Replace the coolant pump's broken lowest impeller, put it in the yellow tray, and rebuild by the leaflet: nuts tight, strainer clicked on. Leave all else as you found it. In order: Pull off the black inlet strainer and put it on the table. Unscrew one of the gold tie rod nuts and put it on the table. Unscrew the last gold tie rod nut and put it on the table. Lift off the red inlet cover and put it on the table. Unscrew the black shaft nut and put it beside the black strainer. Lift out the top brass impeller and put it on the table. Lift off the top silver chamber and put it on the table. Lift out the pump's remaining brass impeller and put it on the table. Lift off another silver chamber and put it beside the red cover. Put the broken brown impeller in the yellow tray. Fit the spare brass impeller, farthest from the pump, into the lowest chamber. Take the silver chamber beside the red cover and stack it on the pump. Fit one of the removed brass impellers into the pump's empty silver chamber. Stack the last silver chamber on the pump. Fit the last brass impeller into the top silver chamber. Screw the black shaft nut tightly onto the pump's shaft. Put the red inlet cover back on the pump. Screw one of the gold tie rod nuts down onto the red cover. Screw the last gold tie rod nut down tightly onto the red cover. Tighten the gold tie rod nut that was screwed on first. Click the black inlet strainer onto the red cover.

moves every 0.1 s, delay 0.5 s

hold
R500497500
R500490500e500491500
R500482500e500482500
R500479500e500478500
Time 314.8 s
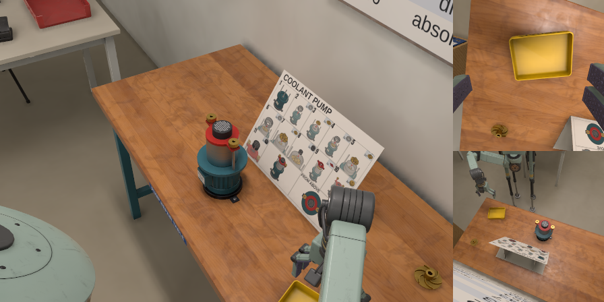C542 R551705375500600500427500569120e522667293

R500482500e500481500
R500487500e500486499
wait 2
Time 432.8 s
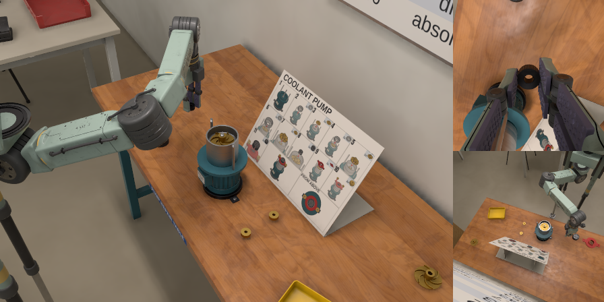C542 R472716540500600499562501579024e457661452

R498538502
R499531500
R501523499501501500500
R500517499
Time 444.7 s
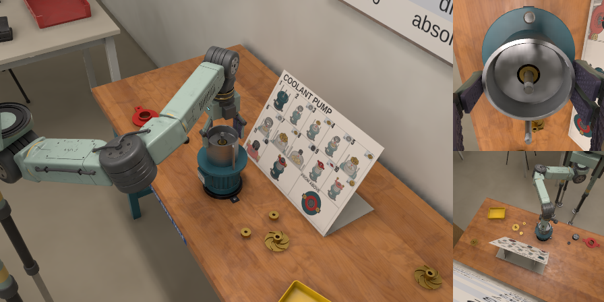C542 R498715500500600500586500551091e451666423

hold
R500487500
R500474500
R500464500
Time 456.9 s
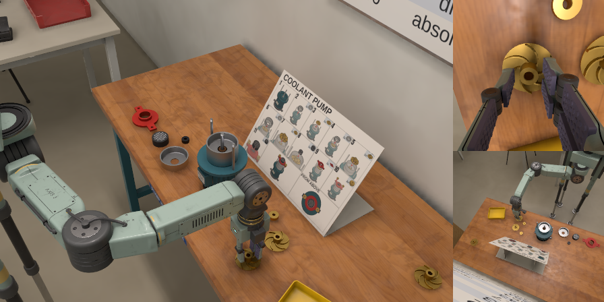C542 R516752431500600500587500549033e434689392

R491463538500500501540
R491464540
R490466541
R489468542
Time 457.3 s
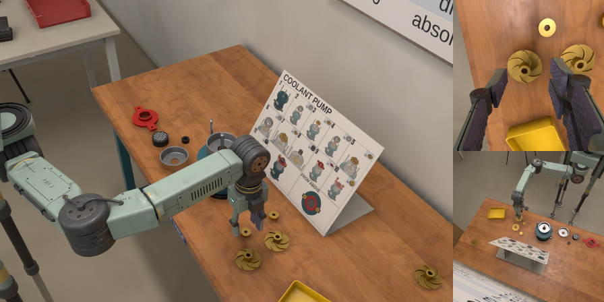C542 R513732440500600500587500550054e435678395

R489470544
R489472546500499500500
R489476547
R488480550
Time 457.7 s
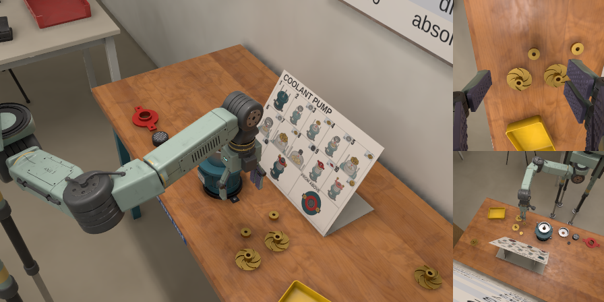C542 R509715456500600500587500550089e439669402

R488490547
R489502543
R493514531
R497525514
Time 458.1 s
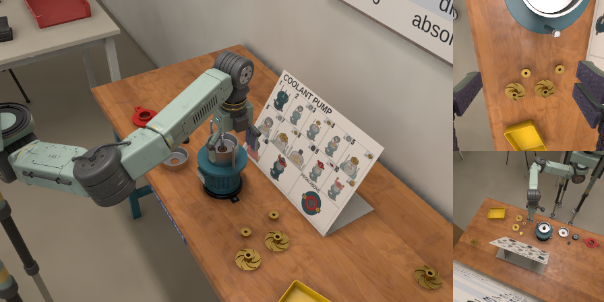C542 R504701476500600500586500550102e443661412

R499531503
R500531499
R500528499
R500528499
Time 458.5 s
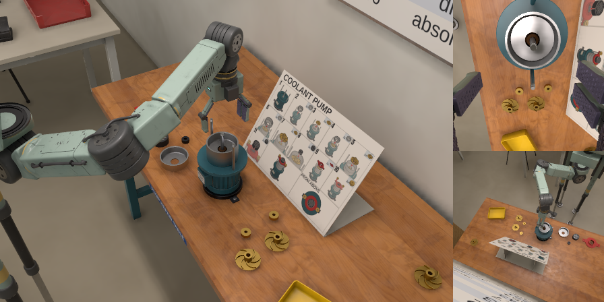C542 R499696497500600499586500550102e448657425

R500527500
R500522500
R500513500
hold
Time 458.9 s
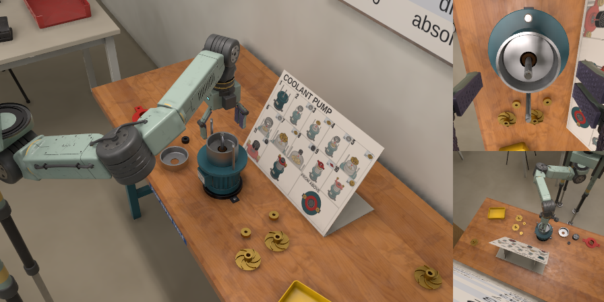C542 R498709500500600500586500551102e451662425

R500501500
R500500500500500500479
hold
hold
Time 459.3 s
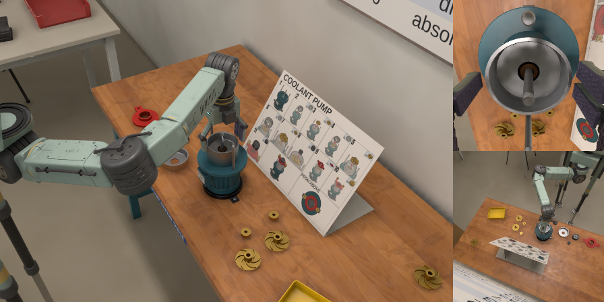C542 R498720500500600500586500551102e452668423

hold
hold
hold
hold
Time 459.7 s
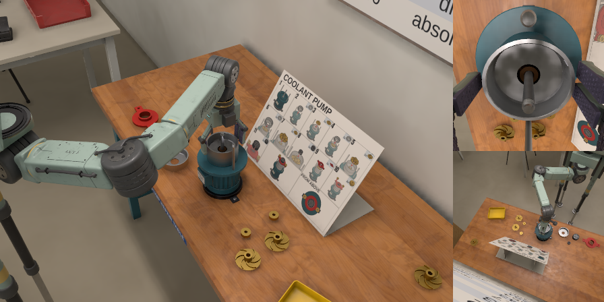C542 R498721500500600500586500550102e452668423

hold
hold
hold
R500486500
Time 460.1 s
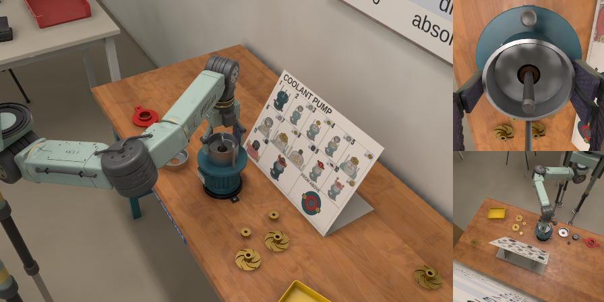C542 R498721500500600500586500550091e452668423

R500471500
R500458500
R500452500
R500457500
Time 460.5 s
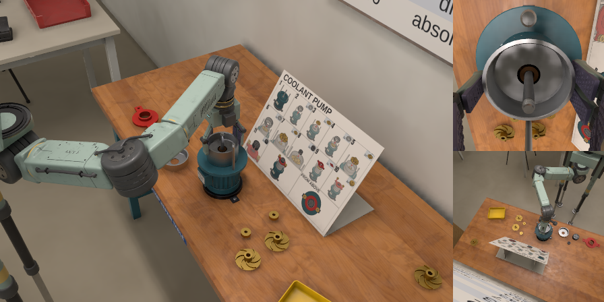C542 R498721500500600500586500550091e452668423

R498468504
R489479524
R479490546
R476500552
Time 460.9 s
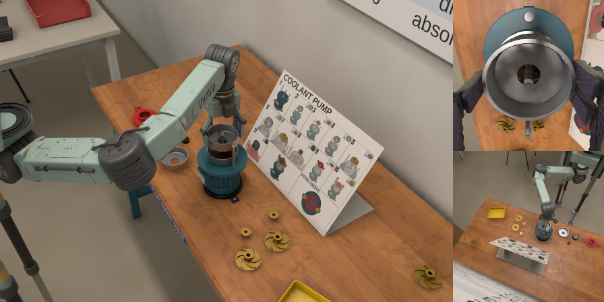C542 R498711500500600500586500550091e451664424

R477506550
R479511544
R479515545
R480519544
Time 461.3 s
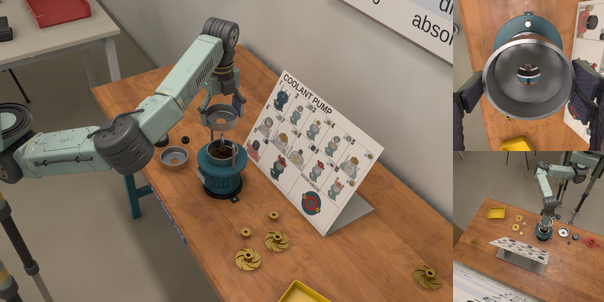C542 R496696504499600500586500550091e450657430

R480521544
R480523542501501500500
R481524540
R482528539
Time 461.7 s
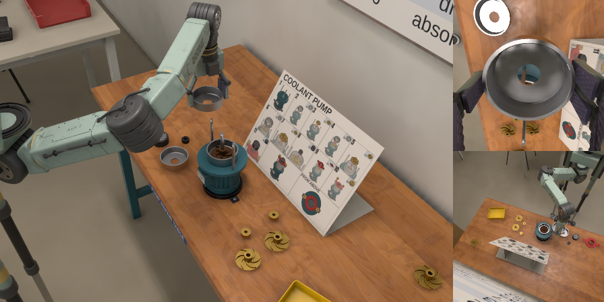C542 R486698526500600499586501550091e454656444

R483531537
R484535535
R485538532
R487540527
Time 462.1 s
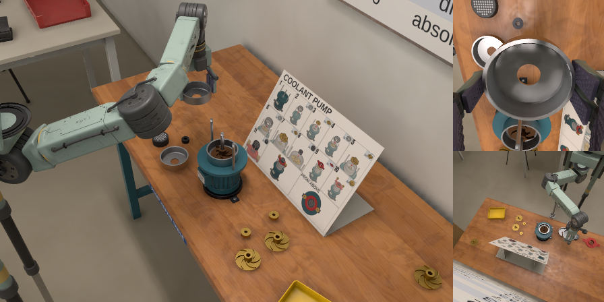C542 R477708546500600499587501550091e456659459

R489543523
R493545517
R496544511
R498538504
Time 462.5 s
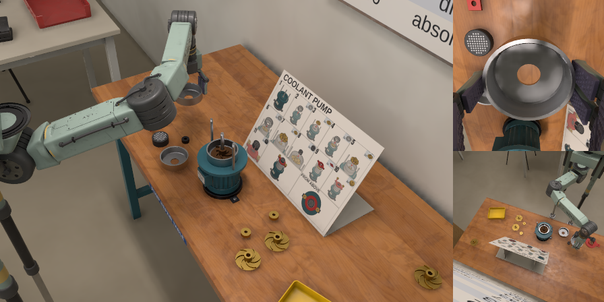C542 R469722562499600500587501550091e458666473

R500530500
R500522499
R500516500
R500507500
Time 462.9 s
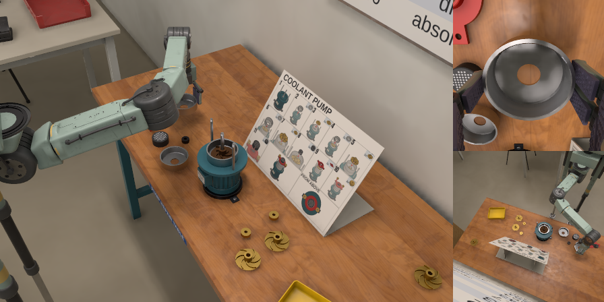C542 R464741573500600500587501550091e458675483

hold
hold
R500501499500500500512
hold
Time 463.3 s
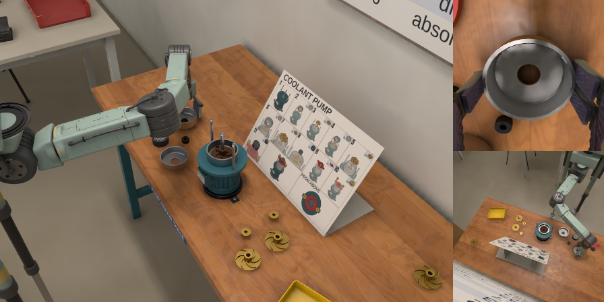C542 R463756574500600500587500550091e459682484

hold
hold
hold
hold
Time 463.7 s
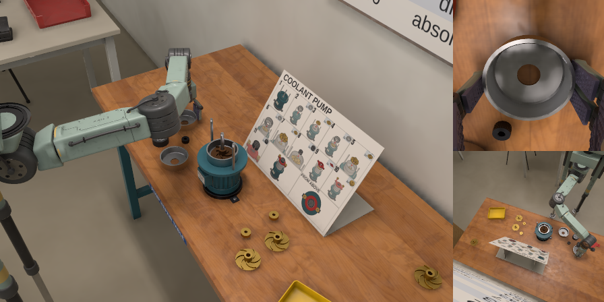C542 R463758574500600500587500550091e459683484

R500498500
R500487500
R500474500
R500464500
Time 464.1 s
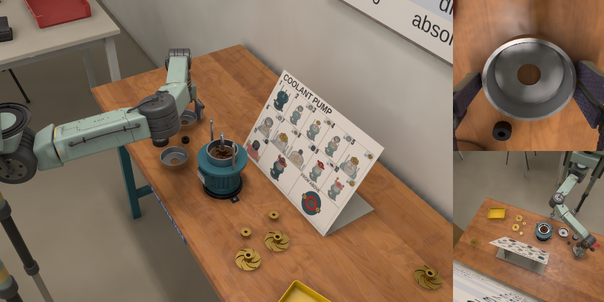C542 R463758574500600500587500550103e459684484

R502459497500500500460
R509459482500500500460
R516460465499500500460
R519462460499500500460
R517465463500500500460
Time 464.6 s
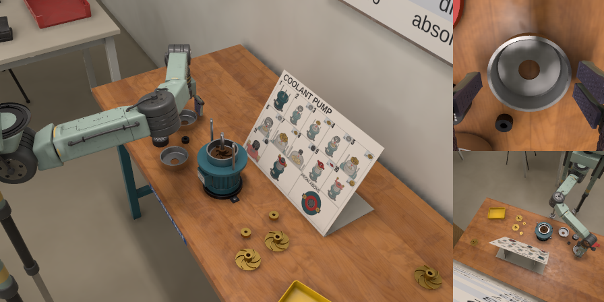C542 R463753574500600500587500550103e459681484

R517466463500500500460
R517468464499500501460
R518470463
R519470461
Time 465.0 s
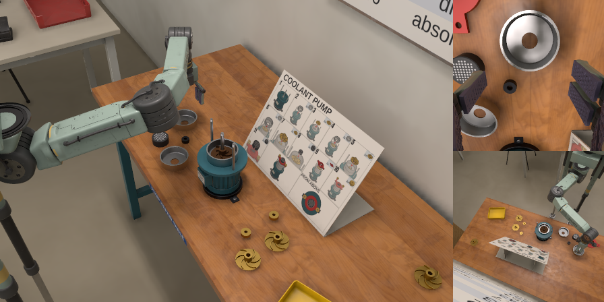C542 R467735566500600500587500550090e459671475

R518472461500499500500
R519473459
R519474459
R519476459
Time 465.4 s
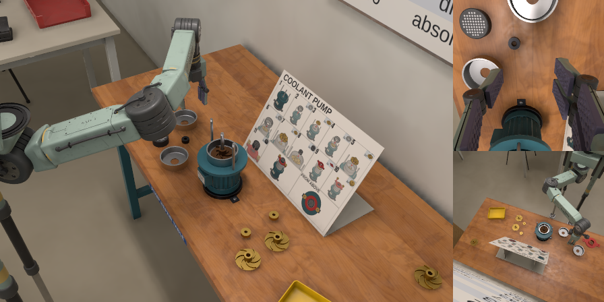C542 R474719550500600501587500550054e458664460

R520479457
R520483457
R520490457
R518499461
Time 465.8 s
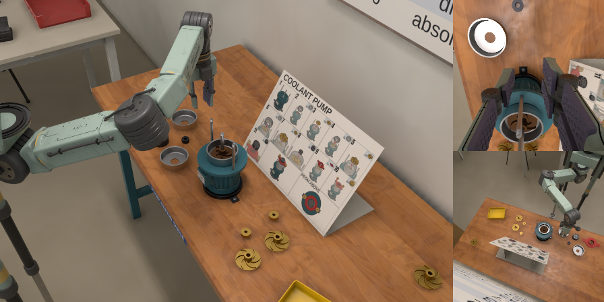C542 R483706532500600501586499550033e455659446

R514512472
R508523484
R503529493
R501529498
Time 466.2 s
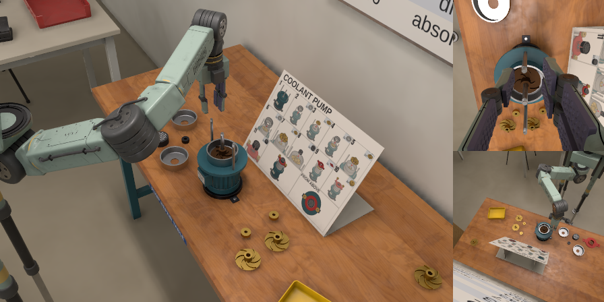C542 R492697513500600501586499550032e451656434

R500528500e502509496
R500528500
R500527500
R500526501
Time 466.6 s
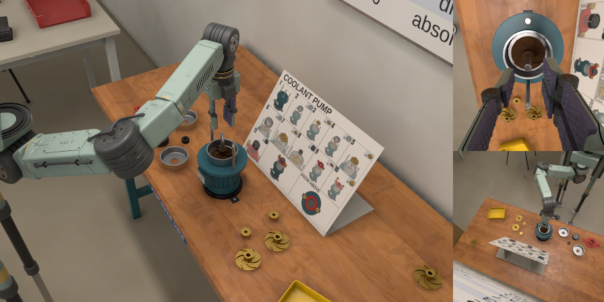C542 R498701501500600501586500551032e450660426

R500522500
R500516500500500500480
R499509500
hold
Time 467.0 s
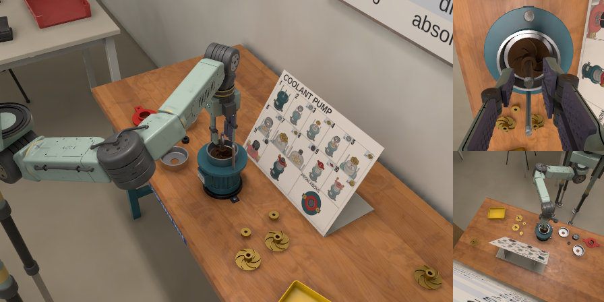C542 R498714500500600500586500550033e451664424

hold
hold
hold
hold
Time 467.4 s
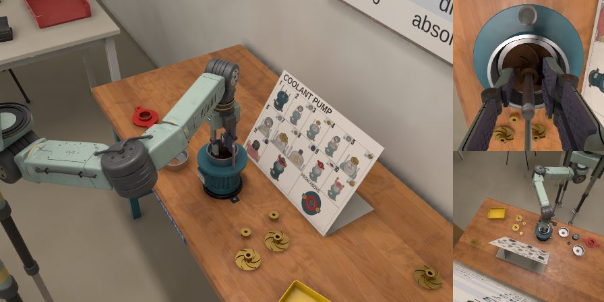C542 R498724500500600500586500550032e452669422

hold
hold
hold
R500488500
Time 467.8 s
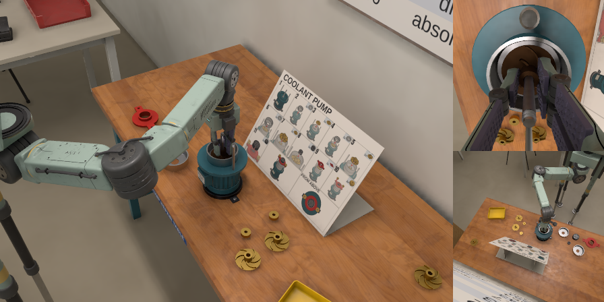C542 R498725500500600500586500550021e452669422

R500475500
R500464500
R500458500
R500453500
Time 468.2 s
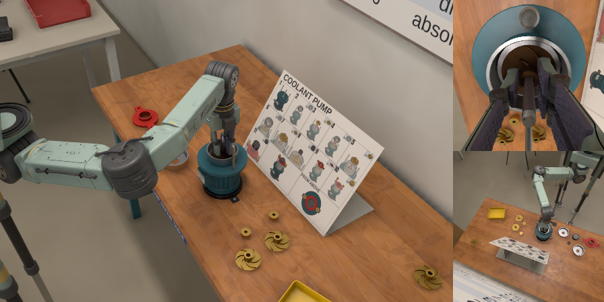C542 R498725500500600500586500550020e452669422

R500453500
R500455500
R500456500
R500461500
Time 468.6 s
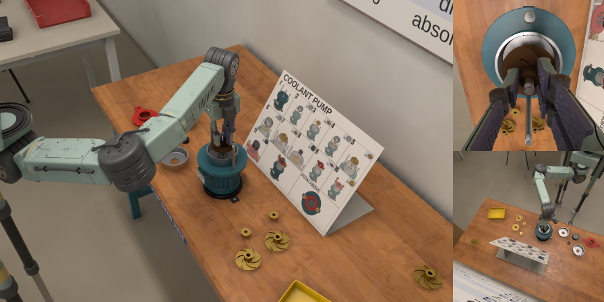C542 R498713500500600500586500550020e451665423

R500468501
R501476500
R500485500
R499493500
